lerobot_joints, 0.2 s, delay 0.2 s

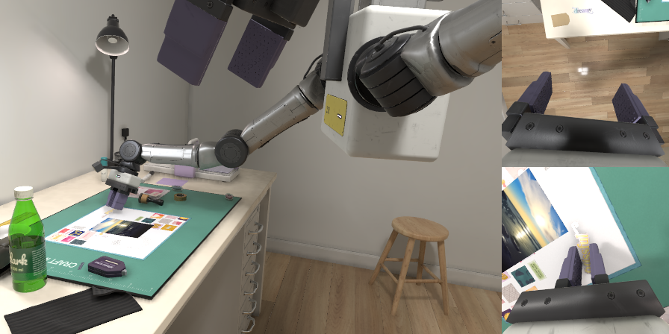R joints 43 11 3 43 31 -77 110, 673 -308 784, 25 36 -90, 83 -56 0, 16. L joints 44 126 -40 118 -54 64 -29, 309 535 1235, 38 -17 -91, -47 -88 -3, 94. Torso joints 458. Base. Camera 285 889 1235, -2 -97 -24, -100 1 7
{"right_j1.pos": 42.8, "right_j2.pos": 11.4, "right_j3.pos": 2.8, "right_j4.pos": 43.1, "right_j5.pos": 30.8, "right_j6.pos": -76.7, "right_j7.pos": 110.4, "right_grip.pos": 17, "left_j1.pos": 43.8, "left_j2.pos": 125.8, "left_j3.pos": -40.3, "left_j4.pos": 117.6, "left_j5.pos": -53.7, "left_j6.pos": 63.8, "left_j7.pos": -28.6, "left_grip.pos": 100, "t1.pos": 458.1, "forward.pos": 0.0, "left.pos": 0.0, "turn_left.pos": 0.0}

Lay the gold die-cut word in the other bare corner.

{"right_j1.pos": 43.1, "right_j2.pos": 11.3, "right_j3.pos": 2.9, "right_j4.pos": 41.7, "right_j5.pos": 30.8, "right_j6.pos": -75.7, "right_j7.pos": 109.8, "right_grip.pos": 38, "left_j1.pos": 43.8, "left_j2.pos": 125.9, "left_j3.pos": -40.3, "left_j4.pos": 117.6, "left_j5.pos": -53.7, "left_j6.pos": 63.8, "left_j7.pos": -28.6, "left_grip.pos": 100, "t1.pos": 458.1, "forward.pos": 0.0, "left.pos": 0.1, "turn_left.pos": 0.0}
